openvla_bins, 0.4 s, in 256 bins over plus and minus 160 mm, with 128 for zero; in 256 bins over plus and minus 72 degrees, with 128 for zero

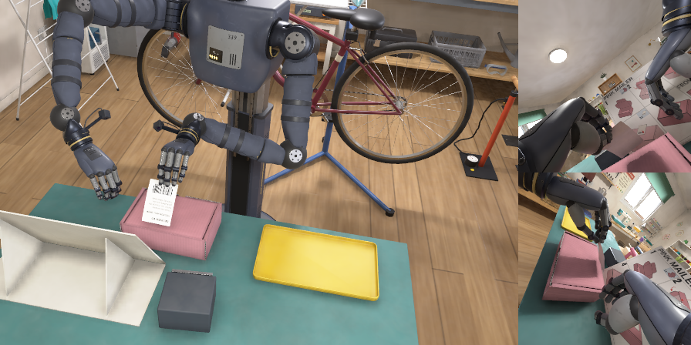R -405 48 1252, 3 84 54, 77 32 -55, 22, tips 15 28 124, 21 65 125, 4 65 125, -12 66 122, -27 68 109. L -251 22 1221, -20 96 -19, 8 21 97, 0, tips 15 -40 124, 21 -52 124, 3 -51 125, -12 -46 120, -27 -49 109. Base. Camera 969, 7 -78 -62

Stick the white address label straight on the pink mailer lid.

146 135 126 131 119 125 58 128 128 128 128 128 128 128 128 128 128 128 128 128 128 128 127 129 133 126 141 127 0 128 128 128 128 128 128 128 128 128 128 128 128 128 128 128 128 128 128
